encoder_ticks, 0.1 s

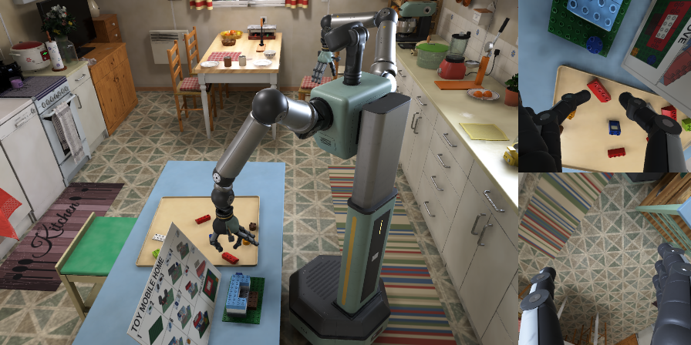R joints -29 138 29 95 -75 40 35, 528 -390 395, 0 0 -100, 0 100 0, 126, tips 0 -75 145, 23 74 147, 0 74 147, -23 74 147. L joints 32 134 -98 117 -26 12 -39, 66 642 131, 0 0 -100, 46 89 0, 37, tips 0 28 145, 23 -102 129, 0 -26 147, -23 -98 133. Torso joints 785. Base. Camera -769 1164 1112, 64 -52 -56, -65 -76 -3
1719,3623,2375,3123,1199,2504,2443,126,0,-75,145,23,74,147,0,74,147,-23,74,147,2414,3569,937,3380,1747,2183,1604,37,0,28,145,23,-102,129,0,-26,147,-23,-98,133,785,0,0,2048

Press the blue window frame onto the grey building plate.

1720,3622,2374,3123,1199,2504,2442,126,0,-75,145,23,74,147,0,74,147,-23,74,147,2397,3528,1039,3401,1693,2159,1672,29,0,23,145,23,-103,129,0,-21,147,-23,-102,129,785,0,0,2048
